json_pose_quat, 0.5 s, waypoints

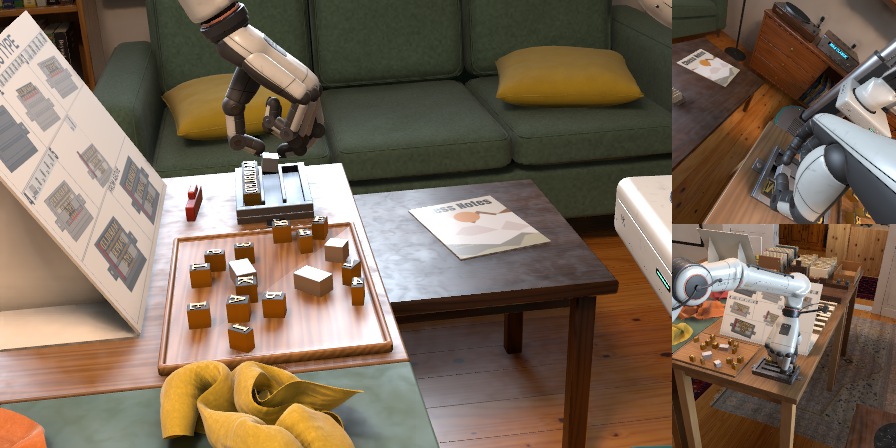R 636 -226 40, 19 1 -98, -98 -11 -19, 6, tips 24 47 155, 26 84 157, 9 64 92, -14 60 82, -31 59 74. Camera 503 997 474, 4 -91 -40, -100 -2 -5
{"arm": {"position": [0.636, -0.226, 0.040], "rotation": [0.068, -0.741, 0.664, -0.067], "gripper": 0.006, "thumb": [0.024, 0.047, 0.155], "index": [0.026, 0.084, 0.157], "middle": [0.009, 0.064, 0.092], "ring": [-0.014, 0.060, 0.082], "little": [-0.031, 0.059, 0.074]}}

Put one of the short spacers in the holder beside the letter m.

{"arm": {"position": [0.637, -0.229, 0.033], "rotation": [-0.005, -0.744, 0.668, -0.006], "gripper": 0.000, "thumb": [0.025, 0.052, 0.153], "index": [0.026, 0.081, 0.155], "middle": [0.009, 0.064, 0.091], "little": [-0.030, 0.059, 0.074]}}
